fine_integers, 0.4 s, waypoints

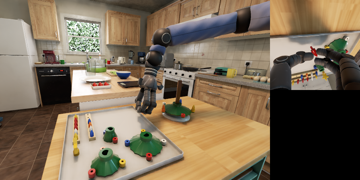R 729 -130 67, -9 38 -92, -90 36 24, 3, tips 0 -15 158, 15 12 160, -15 9 159. Base. Camera 370 261 318, 69 -67 -26, -69 -72 3
72908,-12960,6694,-16061,24769,5716,289,0,-1489,15796,1517,1229,16019,-1517,871,15902,0,0,0

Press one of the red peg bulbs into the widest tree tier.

81760,-5910,7165,-9836,25168,6829,7,0,-1367,15733,1517,943,15860,-1517,935,15893,2,-3,1
